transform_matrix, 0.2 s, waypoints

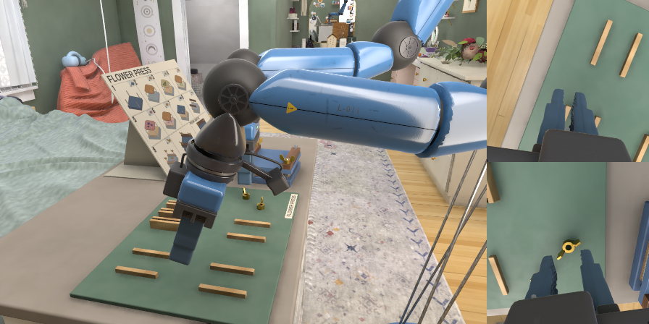R 530 1 64, 0 0 -100, 8 -100 0, 30. L 540 310 84, 34 7 -94, 20 -98 0, 11. Base. Camera 354 680 362, 24 -90 -36, -97 -25 -2
right matrix: 0.996 0.085 -0.003 0.530 0.085 -0.996 -0.001 0.001 -0.003 0.001 -1.000 0.064; gripper: 0.030
left matrix: 0.918 0.201 0.341 0.540 0.189 -0.980 0.068 0.310 0.348 0.002 -0.937 0.084; gripper: 0.011
base: 0.000 0.000 0.000

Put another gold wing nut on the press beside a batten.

right matrix: 0.584 0.812 -0.002 0.530 0.812 -0.584 -0.003 0.001 -0.003 0.000 -1.000 0.061
left matrix: 0.918 0.201 0.341 0.540 0.189 -0.980 0.068 0.310 0.348 0.003 -0.937 0.084
base: 0.000 0.001 0.001
